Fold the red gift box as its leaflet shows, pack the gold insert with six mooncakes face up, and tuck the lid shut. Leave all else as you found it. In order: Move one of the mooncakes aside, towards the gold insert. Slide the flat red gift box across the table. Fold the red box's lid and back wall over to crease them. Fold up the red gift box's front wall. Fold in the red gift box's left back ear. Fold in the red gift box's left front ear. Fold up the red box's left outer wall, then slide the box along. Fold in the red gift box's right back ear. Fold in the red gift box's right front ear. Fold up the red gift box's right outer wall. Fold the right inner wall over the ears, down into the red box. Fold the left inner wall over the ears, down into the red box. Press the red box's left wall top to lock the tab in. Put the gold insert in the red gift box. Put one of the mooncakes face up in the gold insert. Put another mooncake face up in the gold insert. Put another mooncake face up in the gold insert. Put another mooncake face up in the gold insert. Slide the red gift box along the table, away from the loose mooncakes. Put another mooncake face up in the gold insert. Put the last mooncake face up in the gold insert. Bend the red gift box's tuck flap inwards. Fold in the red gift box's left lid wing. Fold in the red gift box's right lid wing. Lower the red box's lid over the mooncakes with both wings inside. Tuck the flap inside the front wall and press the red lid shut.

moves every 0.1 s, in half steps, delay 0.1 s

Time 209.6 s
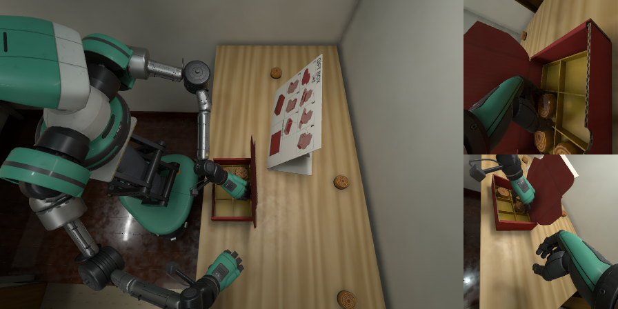C567 R486711245500600500567500574020t515529624i521564625m504564625r487565622l473567609e398693243 L501735313533590530431502572040t515492624i515416626m506457572r490459561l479461556e462670400

L446412507t500503500i500496500m500500501r500500502l500500502e508458515
L452442541499496502500t500505500i500494500r500500502e505470545
L475466581498492504500r500500502e500482580
L492488609497490505500e493492603
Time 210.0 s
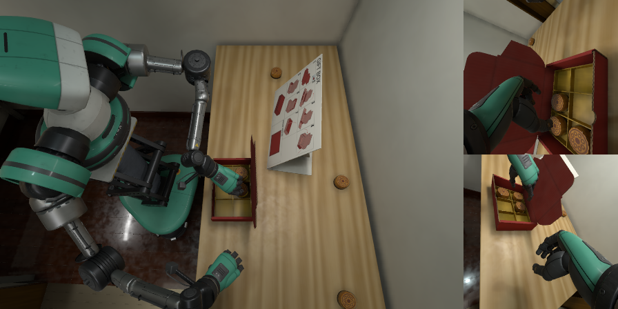C567 R486710245500600500567500574020t515529624i521564625m504564625r487565622l473567609e398693242 L494718315533590529431503572044t515494624i515412626m506457574r490459564l478461560e464662404

L497496618496490505500r500501501e483494609
L497500618496490503500r500501501e474494610
L495502617496490503500e465494612
L498500616496490505500e456494607
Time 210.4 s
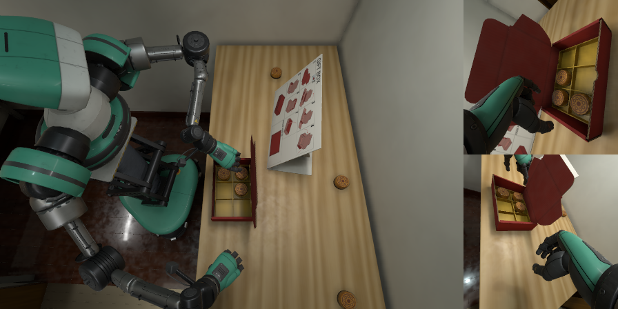C567 R486711245500600500567500574020t515529624i521564625m504564625r487565622l473567609e398693242 L492716337530591528426503567048t515496624i515410626m506457574r490460565l478461560e461660426

L506502618496488505500e447492608
L518500617497488505500
L526502614497490505500
L537500608496490505500
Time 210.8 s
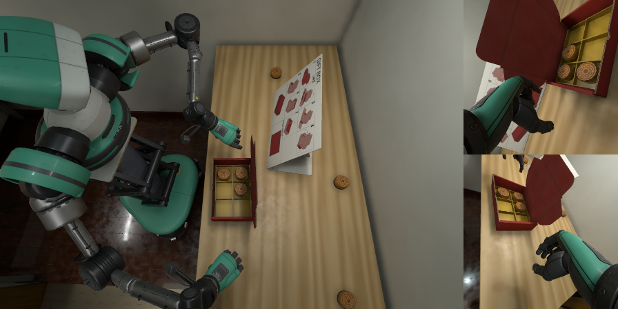C567 R486711245500600500567500574020t515529624i521564625m504564625r487565622l473567609e398693242 L493716360525593527421503562048t515496624i515410626m506457574r490460566l478461560e451659447

L545500606496490503500
L552500605496488503500
L552502605496490503500
L554502605495490502500
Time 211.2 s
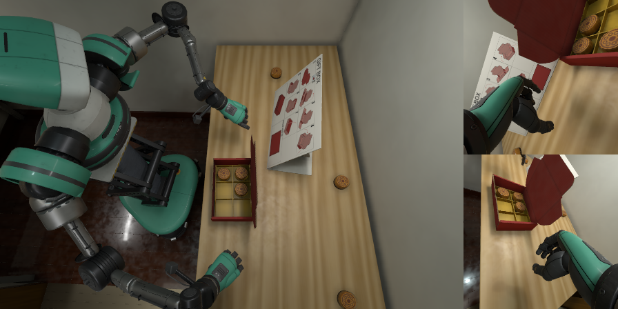C567 R486711245500600500567500574020t515529624i521564625m504564625r487565622l473567609e398693242 L502717382521594526417503556048t515496624i515410626m506457574r490460566l478461560e438658461

L552500605495490502500e453486533
L553500603496488503500
L553498603496490503500
L555500604496490505500
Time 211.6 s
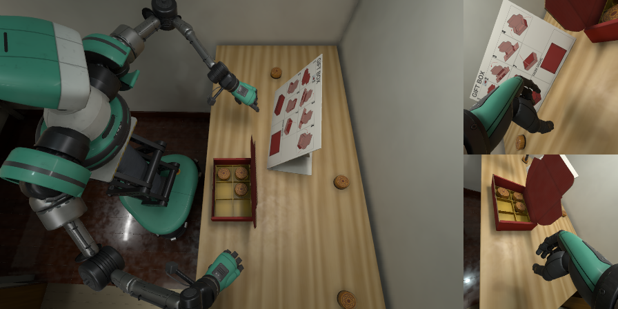C567 R486710245500600500567500574020t515529624i521564625m504564625r487565622l473567609e398693242 L512717403517595525413503550048t515496624i515410626m506457574r490460566l478461560e429656467

L554500605495490502500
L555500604495488502500
L553500603495490502500
L553500603496490503500
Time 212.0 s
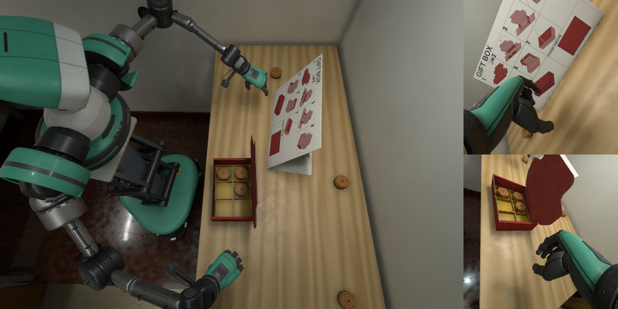C567 R486711245500600500567500574020t515529624i521564625m504564625r487565622l473567609e398693242 L523717423513597523410502543048t515496624i515410626m506457574r490460566l478461560e425655470

L552502605496490503500
L552500605496490503500
L555500604495490502500e527496484
L554500605497488501500
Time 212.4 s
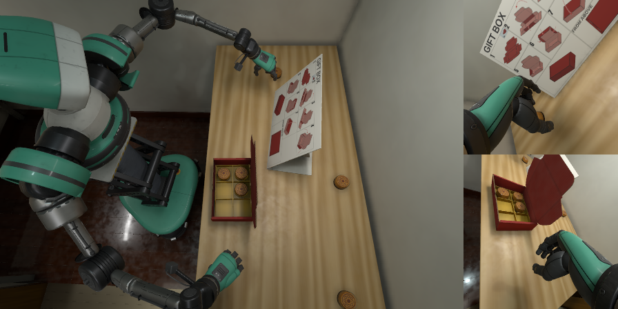C567 R486711245500600500567500574020t515529624i521564625m504564625r487565622l473567609e398693242 L533718444509598520407501537048t515496624i515410626m506457574r490460566l478461560e427656468

L553502603497488501500
L546520595496490503500
L540534579497492501500
L525530550
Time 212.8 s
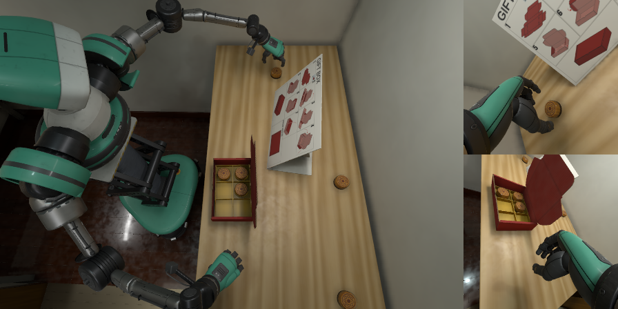C567 R486711245500600500567500574020t515529624i521564625m504564625r487565622l473567609e398693242 L543719464506598517405500530048t515496624i515410626m506457574r490460566l478461560e435657463

hold
hold
hold
hold
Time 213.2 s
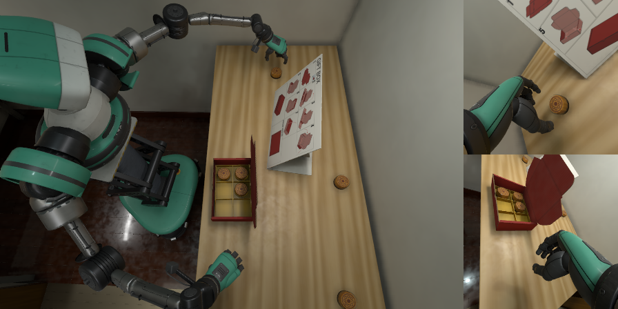C567 R486711245500600500567500574020t515529624i521564625m504564625r487565622l473567609e398693242 L546723470506598517404501528048t515496624i515410626m506457574r490460566l478461560e440659459

L511538496499500502500
L521574492t500497500i500502500
L520590490t500495500i500504500
L511570496502498501500i500504500
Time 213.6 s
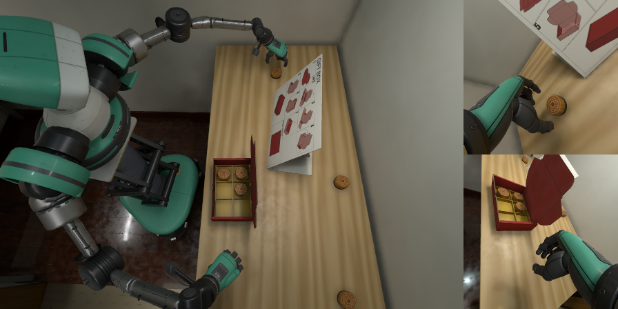C567 R486710245500600500567500574020t515529624i521564625m504564625r487565622l473567609e398693242 L548730469505599516404500529047t515496624i515410626m506457574r490460566l478461560e443663455

L500540500t500501500i500499500
Lt500496500i500504500l501499499
Lt500499500i500502500l501500500
Lt500498500
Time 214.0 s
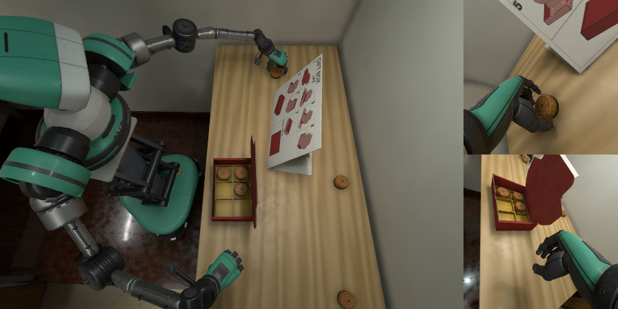C567 R486711245500600500567500574020t515529624i521564625m504564625r487565622l473567609e398693242 L549739469504598517404499528043t515493624i515413626m506457574r490460566l478461560e447668450

Lt500493500i500506500m500500498r500500498l500500499
Lt500496500i500504500m500499500r500499500l500499500
Lt500496500i500504500r500500501l500500501
Lt500499500m500500501r500500501l500500501
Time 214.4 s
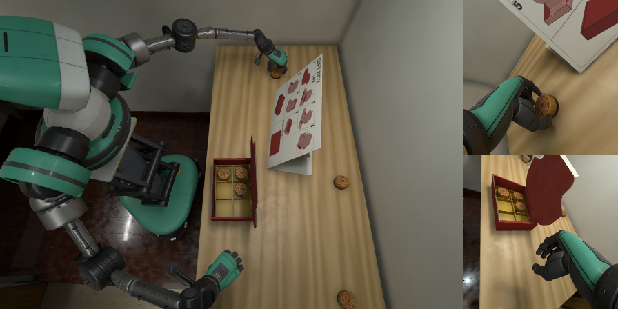C567 R486711245500600500567500574020t515529624i521564625m504564625r487565622l473567609e398693242 L549739469504598517404499528035t515488625i515418626m506456573r490460565l479461559e447668450

Lt500495499i500507499m500500499r500500499l500500499
Lt501490499i501511499m500500497r500500497l501500497
Lt501489499i501511499
Lt500487499i501512499m500500497r500500497l501500497
Lt500487499m500500497r500500497
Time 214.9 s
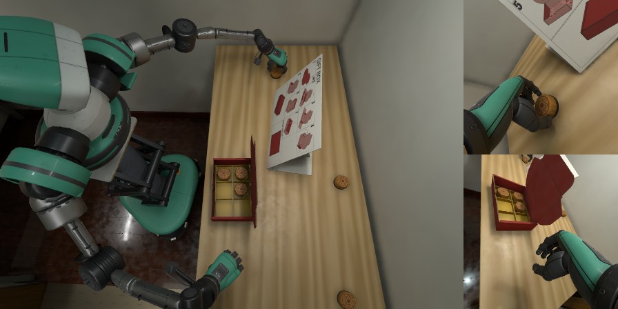C567 R486711245500600500567500574020t515529624i521564625m504564625r487565622l473567609e398693242 L549739469504598517404499528034t515487624i515420625m506456571r490460564l479461557e447668450

Lm500500497r500500497l500500498
Lm500500497r500500497l500500498
hold
Lm500500497r500499497l500499498
L500492500
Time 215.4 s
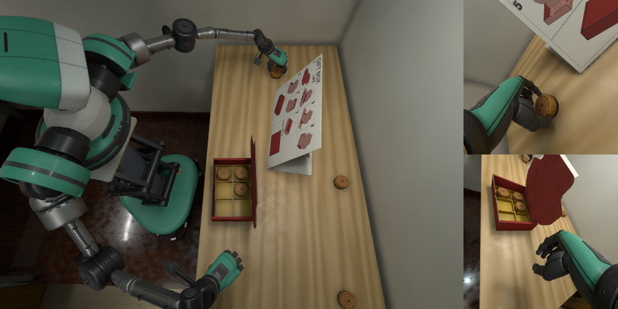C567 R486711245500600500567500574020t515529624i521564625m504564625r487565622l473567609e398693242 L549739469504598517404499528033t515487624i515420625m506456567r491460560l479461554e447668450

L499454497m500500497l500499498
L495414491498502499500m500499498r499499498
L482400467497506501500e460442552
L464418441496510503500
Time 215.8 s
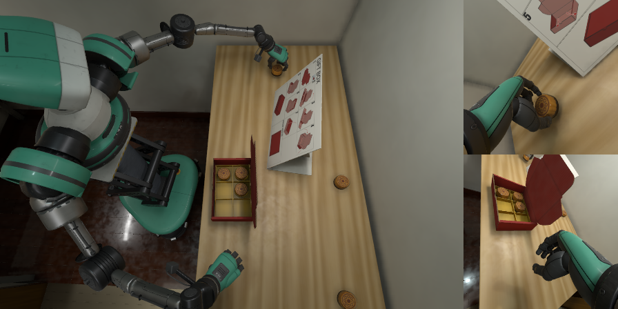C567 R486711245500600500567500574020t515529624i521564625m504564625r487565622l473567609e398693242 L549731468504598517404500528034t515487624i515420625m506456564r490459557l479459552e444664454

L450450414496512503500r500498499l500499499
L444474403496512503500
L443490397496514505500
L443494397494514504500
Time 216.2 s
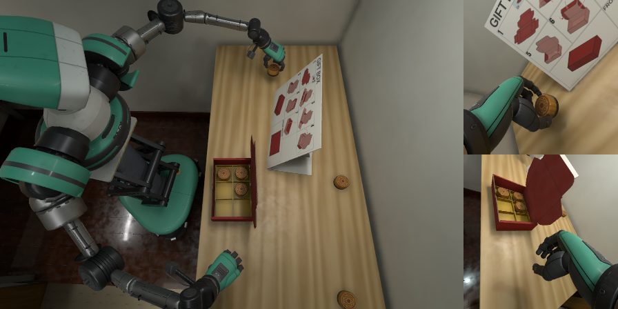C567 R486711245500600500567500574020t515529624i521564625m504564625r487565622l473567609e398693242 L541720453505599515406499535034t515487624i515420625m506455563r490457556l478458551e434656464

L443494396495512502500
L443496396495512502500
L443494396496512505500
L443494397496512505500
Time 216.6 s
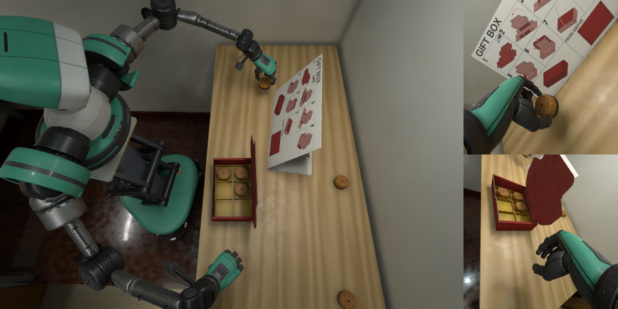C567 R486711245500600500567500574020t515529624i521564625m504564625r487565622l473567609e398693242 L529719433505599512410499543034t515487624i515420625m506455563r490457556l478458551e428656468

L443494397496512505500e496492503
L443496397496514503500
L444494398496514503500
L443494397496512503500
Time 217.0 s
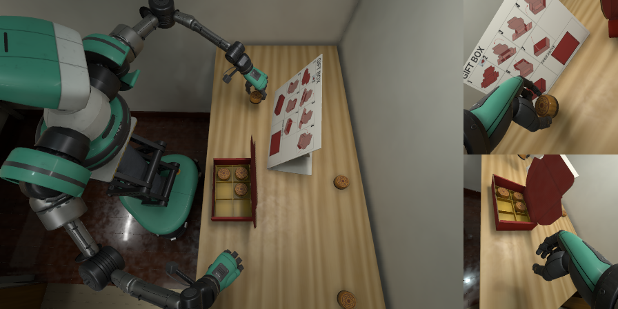C567 R486711245500600500567500574020t515529624i521564625m504564625r487565622l473567609e398693242 L518718413503599509414498550034t515487624i515420625m506455563r490457556l478458551e427655468

L444494398496512505500
L444494398496512505500
L444494398496512503500
L443494397495512502500e534496476
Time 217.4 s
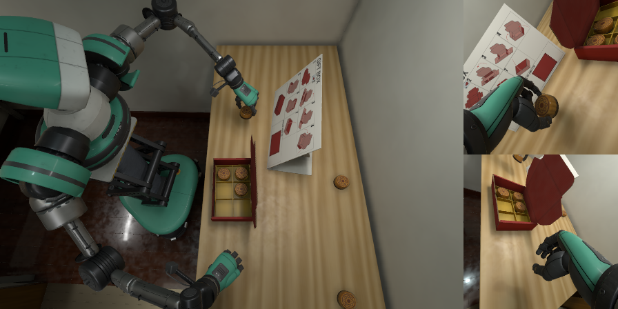C567 R486711245500600500567500574020t515529624i521564625m504564625r487565622l473567609e398693242 L507717392502600507418498557034t515487624i515420625m506455563r490457556l478458551e431655466

L443494397495512502500
L443494400496512503500
L443494400496512503500
L444494398496514505500
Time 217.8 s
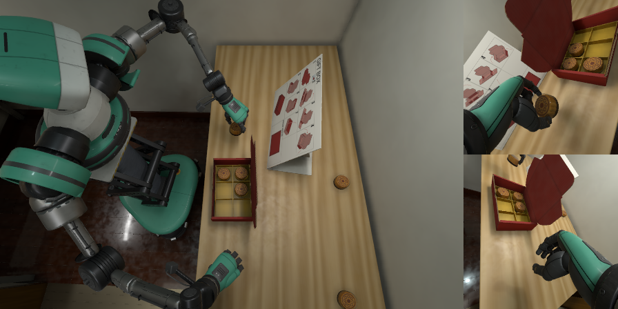C567 R486711245500600500567500574020t515529624i521564625m504564625r487565622l473567609e398693242 L496716372501600504423498564034t515487624i515420625m506455563r490457556l478458551e438655461

L451494395496514505500
L461494391496512503500e559502431
L474494388497512501500e560500420
L486496385495512502500e557502412
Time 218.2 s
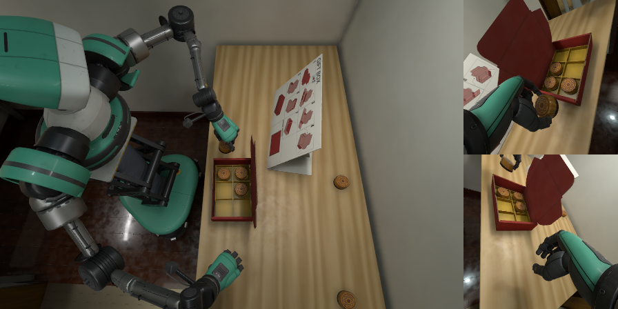C567 R486711245500600500567500574020t515529624i521564625m504564625r487565622l473567609e398693242 L486715351499600502429498571034t515487624i515420625m506455563r490457556l478458551e448657450

L497498386495512502500e551506407
L508500386495512502500e545508402
L510508390496510503500e535510404
L511518403497508501500
